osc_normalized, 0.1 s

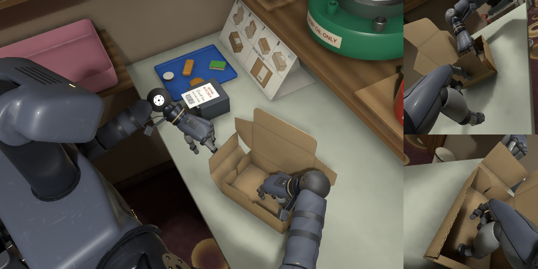R 491 -85 16, 1 0 -100, -11 99 0, 39, tips 15 9 124, 15 83 125, 6 44 73, -10 41 65, -21 39 59. L 450 155 71, 9 -28 -95, -32 90 -30, 49, tips 15 -3 124, 21 -93 125, 5 -40 64, -10 -38 59, -21 -38 54. Base. Camera 42 -448 1064, 35 52 -78, 76 -65 -10

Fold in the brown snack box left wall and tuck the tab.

[0.000, 0.000, 0.000, 0.000, 0.000, 0.000, 0.04, 0.000, 0.000, 0.000, 0.000, 0.000, 0.000, 0.000, 0.000, 0.000, 0.000, 0.000, 0.000, 0.000, 0.000, 0.000, 0.015, -0.075, 0.030, 0.000, 0.000, 0.000, -0.02, 0.000, 0.000, 0.000, 0.000, 0.000, 0.000, 0.000, 0.000, 0.000, 0.000, 0.000, 0.000, 0.000, 0.000, 0.000, 0.000, 0.000, 0.000]
